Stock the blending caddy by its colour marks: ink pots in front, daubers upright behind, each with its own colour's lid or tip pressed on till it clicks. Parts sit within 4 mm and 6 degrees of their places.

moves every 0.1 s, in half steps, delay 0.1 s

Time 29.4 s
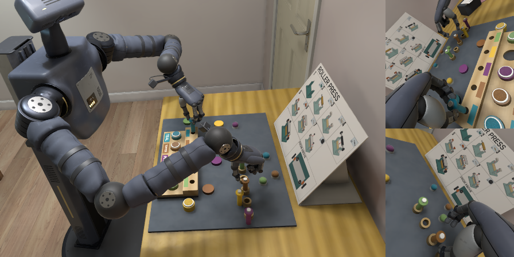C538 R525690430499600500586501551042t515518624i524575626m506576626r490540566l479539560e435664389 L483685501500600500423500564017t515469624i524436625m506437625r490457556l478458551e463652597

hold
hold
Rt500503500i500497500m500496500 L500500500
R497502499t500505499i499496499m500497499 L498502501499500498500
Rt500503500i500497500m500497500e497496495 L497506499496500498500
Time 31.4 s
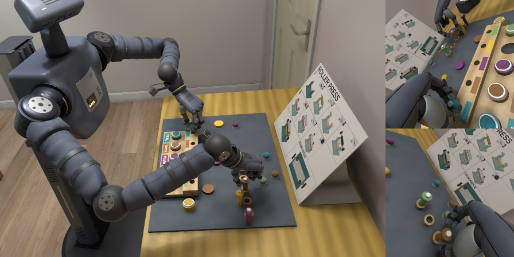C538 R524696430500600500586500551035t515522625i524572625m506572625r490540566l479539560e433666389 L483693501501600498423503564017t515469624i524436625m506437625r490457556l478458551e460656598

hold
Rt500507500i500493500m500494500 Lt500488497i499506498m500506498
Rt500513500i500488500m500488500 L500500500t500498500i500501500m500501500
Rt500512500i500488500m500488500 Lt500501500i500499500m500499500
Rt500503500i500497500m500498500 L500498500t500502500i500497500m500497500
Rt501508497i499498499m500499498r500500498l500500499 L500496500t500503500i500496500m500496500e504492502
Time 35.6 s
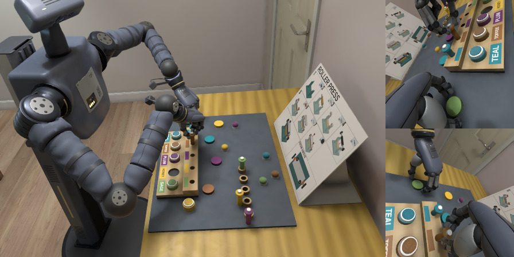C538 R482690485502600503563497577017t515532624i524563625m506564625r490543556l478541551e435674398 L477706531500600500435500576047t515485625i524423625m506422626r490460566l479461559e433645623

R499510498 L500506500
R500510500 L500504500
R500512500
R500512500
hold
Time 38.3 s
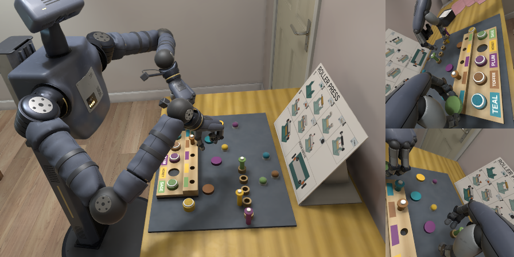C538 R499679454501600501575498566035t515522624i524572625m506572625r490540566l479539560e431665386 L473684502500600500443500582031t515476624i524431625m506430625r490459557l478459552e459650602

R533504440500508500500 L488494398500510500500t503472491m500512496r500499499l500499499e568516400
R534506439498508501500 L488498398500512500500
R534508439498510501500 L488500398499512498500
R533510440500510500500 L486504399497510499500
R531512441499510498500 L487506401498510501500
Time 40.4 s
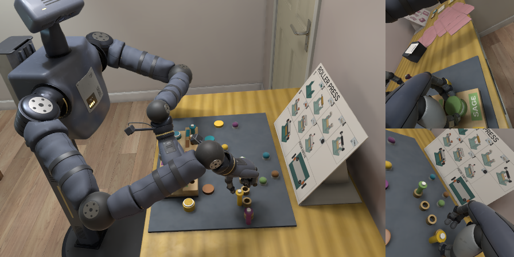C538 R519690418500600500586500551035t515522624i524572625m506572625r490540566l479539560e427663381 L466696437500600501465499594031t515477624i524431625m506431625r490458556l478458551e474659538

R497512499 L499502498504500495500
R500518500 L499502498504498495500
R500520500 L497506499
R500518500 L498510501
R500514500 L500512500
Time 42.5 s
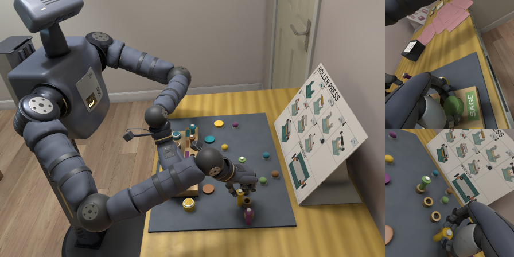C538 R519696418500600500586500551015t516533623i524563625m506564625r490540563l479539557e425666382 L465700437503600503464499593030t515477624i524432625m505431624r490457556l478458551e474661536

Rt502525490i497486495m500485494l501501498 L501506502
Rt502521492i497488496m500488495r500500497l500500498 L499506503
Rt501516495i497491498m500491497r500500497l500500498
Rt501514496i498492498l500500498 Lt503472491i498514496m500512496
Rt501516495i498491497m500490496r500501498l500501498 Lt501490498i499505499m500504499
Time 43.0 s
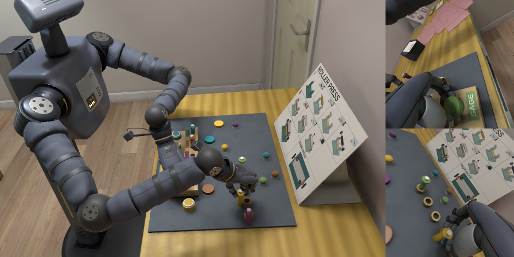C538 R519695418500600500586500551017t515531624i524563625m506564625r491540559l479540553e425666382 L465700437503600503464498593030t514477624i524432625m505431624r490457556l478458551e474661536

Rl500501498 L501504502t500501500i500499500m500499500
Rt502518494r499501498 Lt500502500i500498500m500498500
Rr499501499l500501499 L501502502t500503500i500497500m500497500
L500500500t500503500i500496500m500496500
L500496500t500506500i500492500m500492501r500501502l500502504
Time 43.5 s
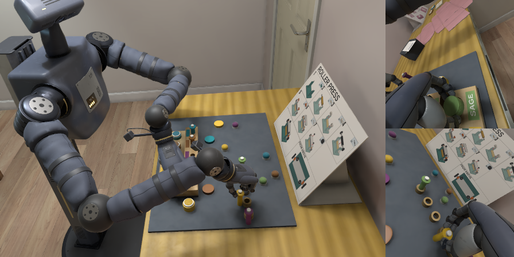C538 R519696418500600500586500551017t515531624i524562625m506564625r490542557l478541551e425666382 L465700437502600504464498593038t514481624i524428625m505427624r490457556l478458551e474661536

Rr500502499 L500486500t501504500i499494500m501494501r500502506l500501503
L502476503m501497501r500501504l501502506
L507460514l501500503e512474511
L517448530500496500500r500500502l500500503e518466527
L530446552498492501500l500500502
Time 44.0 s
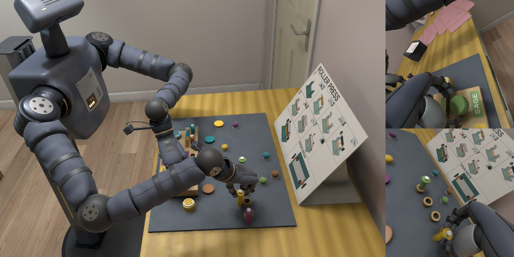C538 R519696418500600500586500551017t515531624i524562625m506564625r490543556l478542551e425666382 L467692440503600503463498593048t515485624i523422625m506422625r490459561l478460557e476656539

R500500500 L539452570498492501500t500499500r500500502
R499490503 L545464583498492501500r500500502
R494478506500498500500 L547476586498490501500r500500502l500500501
R482460517500494500500 L547486586499488503500r500500502
R466450532500490500500 L545494587501490502500
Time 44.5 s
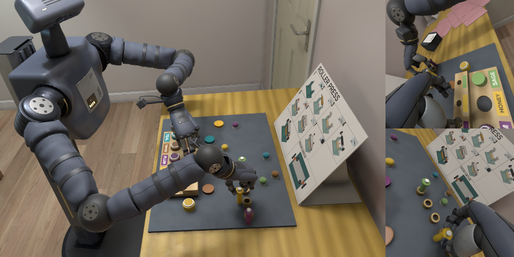C538 R517691420500600500585500553017t515531624i524562625m506564625r490543556l478542551e425664381 L479683462501600502455499589047t515484624i523422625m506422625r490459565l478460559e477652561

R446452550500486500500 L547502589500490500500r500501501l501501501
R434460563500482500500 L547508589498488501500r500501501e476494590
R428472569500480500500 L547516586498488501500
R425482571500480500500 L546526585500490500500
R423492572499480503500e488502493 L543538580500492500500
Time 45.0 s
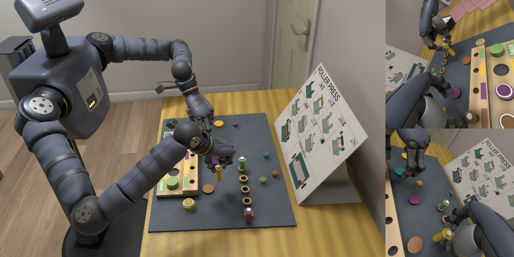C538 R499681437501600500575499566017t515531624i524562625m506564625r490543556l478542551e422664378 L492686486501600501446500584047t515484624i523422625m506422625r490460566l479461560e470652585

R425498568499480503500 L540548572498492501500
R433508561501480502500 L530558552498492501500
R444518553501484502500 L516562532
R464522533501490502500 L506548513
R484520515 L502530503
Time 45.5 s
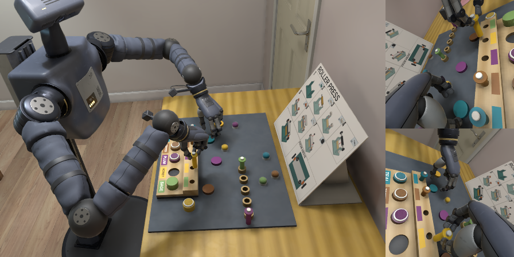C538 R483684452500600500564500577017t515531624i524562625m506564625r490543556l478542551e420667378 L499700498500600499442500581047t515484624i523422625m506422625r490460566l479461560e462656595

R493514504500498500500 L500516500
R498504501
hold
hold
R501500502
R501502504 L499500498
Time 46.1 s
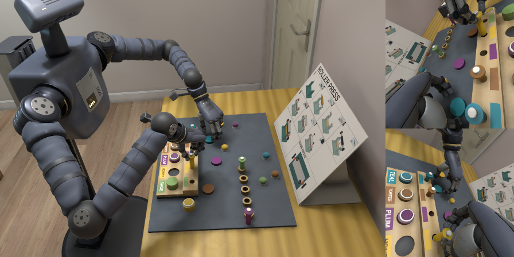C538 R482686452500600500564500577017t515531624i524562625m506564625r490543556l478542551e419668378 L499702498500600500442500581047t515484624i523422625m506422625r490460566l479461560e461657595

R501504504 L498504497
R499508503 L497506499
R500510500 L497508499
R500510500 L500510500
R500510500 L500512500
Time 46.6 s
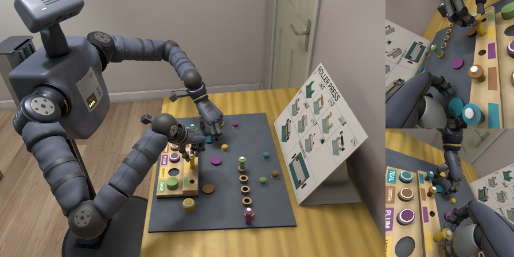C538 R482688453500600500564500577017t515531624i524562625m506564625r490543556l478542551e419668379 L498704498500600500442500581047t515484624i523422625m506422625r490460566l479461560e461658595

R500510500 L500512500
R499510498 L500512500
R499510498 L500510500
R500510500 L500508500
R500510500
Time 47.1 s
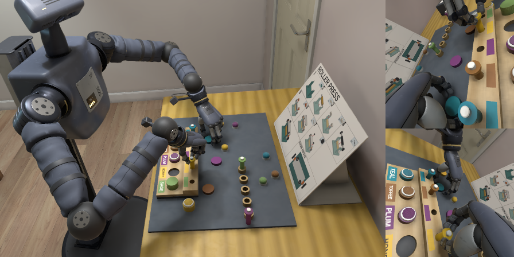C538 R482690453500600500564500577017t515531624i524562625m506564625r490543556l478542551e418669379 L498707498500600500442500581047t515484624i523422625m506422625r490460566l479461560e461660595

R500512500 L500502500
R500512500 L500502500
R500510500
R500506500
hold
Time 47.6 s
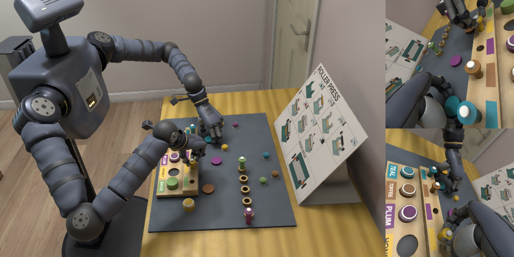C538 R482693453500600500564500577017t516531624i524562625m506563625r490543556l478542551e417670379 L498707498500600500442500581047t515484624i523422625m506422625r490460566l479461560e461660595

L500502500
hold
Rt500514496i499493498m500493498 Lt500497500i500503500m500503500
Rt500506498i500497499m500497499 Lt500489500i500511500m500512500
R500502500t500499500i500501500m500501500 Lt500488500i500512500
Rt500498500i500502500m500502500 Lt500489500i500511500m500512500
R500500500t500497500i500504500m500503500 Lt500497499i500501499m500501499
R502496499t500497500i500504500m500504500 Lt501485496i499505498m500506497r500500498l500500498
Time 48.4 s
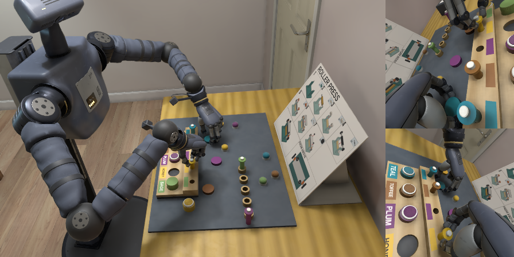C538 R482693453500600500564500577022t515528624i524565625m506566625r490543556l478542551e417670379 L498707498500600500442500581034t515480625i524432626m506431626r490460566l479461560e461660595

R502486499t500489500i500511500m500511500r500500503l500500502 Lt502474492i498510496m499510495r500500497
R499474498t500489500i500511500m500511500r500498506l500499503 Lt503470491i498512497m499512496l501500497
R498466494500502500500i500509500r500499504l501497504 Lm499512496r500500497
R499466477500510500500r500498505l501498505 L502492499t503471491i499513496m500513495r500500497l501499497
R499468458500518500500r500499504l500500503 L502476499i499514496r500500497
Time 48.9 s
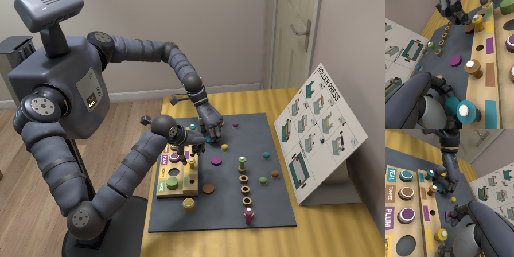C538 R482686451500600499566500575046t515517624i524577625m506578625r490542561l479539556e418667377 L498707498500600500442500581031t515477624i523431625m505431625r490460562l479461556e461659595

R494482447500522500500r500498503l500500503 L500448500t502472491r500500497l500500498
R493498442500526500500r500500502 L497426499r500500497l500500498
R494510439500526500500r500500502 L479414502500504500500e513458506
R495516438500526500500l501500501 L457412504500510500500e507454514
R495522441500526500500 L431432507500516500500r499499498l500499498
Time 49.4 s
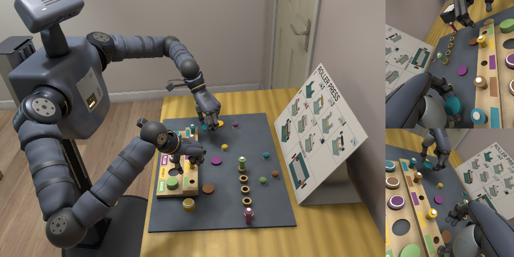C538 R481686435500600500582500557047t515516624i524578625m506578625r490540566l479539559e406664369 L494687498500600500445500583031t515477624i524432625m506431625r491460558l479460553e463651597

R493526442500526500500l500500501 L410456509500522500500
R494532444500524500500 L401490510501524502500
R496536447500522500500 L403520509501522502500r500498499l500499499
R496536457500518500500 L425548506501518502500
R497532471500514500500 L453564505500512500500
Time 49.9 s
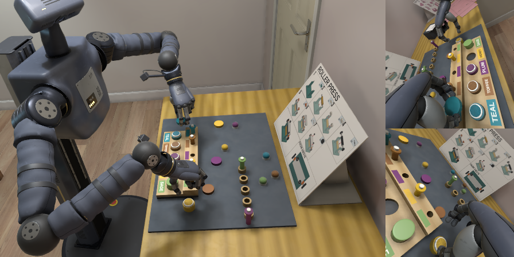C538 R479694420500600500592500539047t515516624i524578625m506578625r490540566l478539560e393662365 L470687501500600500462500592031t515477624i524432625m506431625r490458556l478459551e458651603

R499526484 L476556504
R500518493 L491538501
L498520501
R500502500 L500506500500502500500
R500500500500502500500
